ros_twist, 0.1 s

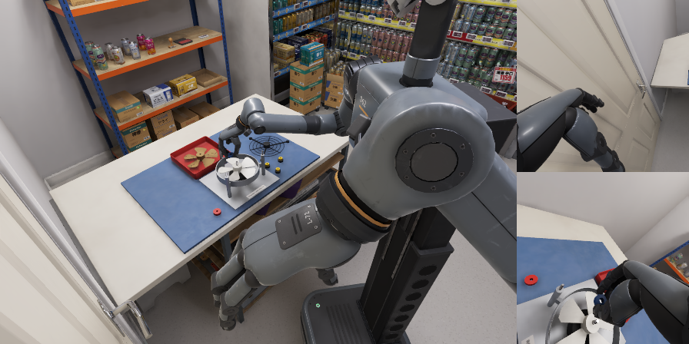R 483 -413 195, 1 1 -100, 93 -36 0, 18, tips 17 30 123, 25 65 125, 6 65 124, -14 42 56. L 429 416 616, 0 0 -100, -100 0 0, 96, tips 17 13 122, 29 -106 123, 6 -107 125, -18 -107 121. Base. Camera 459 602 946, -6 -76 -65, -99 12 -5

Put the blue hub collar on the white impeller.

right_twist: {linear: {x: -0.052, y: -0.089, z: -0.084}, angular: {x: 0.00, y: 0.00, z: 0.00}}
right_gripper: {position: 0.003}
right_thumb: {thumb_x: 0.000, thumb_y: 0.000, thumb_z: 0.000}
right_index: {index_x: 0.000, index_y: 0.000, index_z: 0.000}
right_middle: {middle_x: 0.000, middle_y: 0.000, middle_z: 0.000}
right_ring: {ring_x: 0.000, ring_y: 0.000, ring_z: 0.000}
left_twist: {linear: {x: 0.000, y: 0.000, z: 0.000}, angular: {x: 0.00, y: 0.00, z: 0.00}}
left_gripper: {position: 0.096}
left_thumb: {thumb_x: 0.000, thumb_y: 0.000, thumb_z: 0.000}
left_index: {index_x: 0.000, index_y: 0.000, index_z: 0.000}
left_middle: {middle_x: 0.000, middle_y: 0.000, middle_z: 0.000}
left_ring: {ring_x: 0.000, ring_y: 0.000, ring_z: 0.000}
cmd_vel: {linear: {x: 0.000, y: 0.000}, angular: {z: 0.00}}
